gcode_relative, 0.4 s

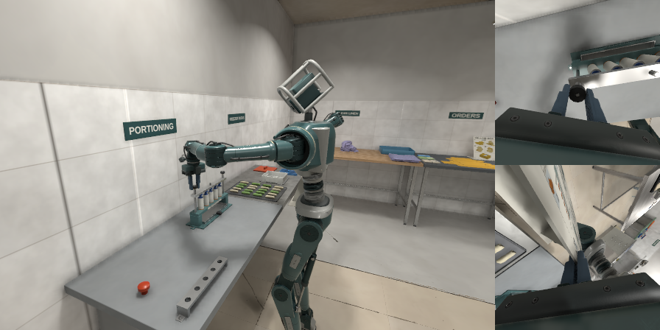R 108 -409 253, -40 61 -68, -87 -1 50, 2. L 545 230 225, 0 1 -100, -40 -92 -1, 29. Base. Camera -157 1169 638, 38 -89 -25, -92 -40 1

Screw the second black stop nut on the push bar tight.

T1 G91 G1 X0.0 Y0.0 Z0.0 A0.0 B0.0 C0.0 S0.3
T2 G91 G1 X0.1 Y0.1 Z-0.6 A-0.3 B0.0 C-1.5 S25.0
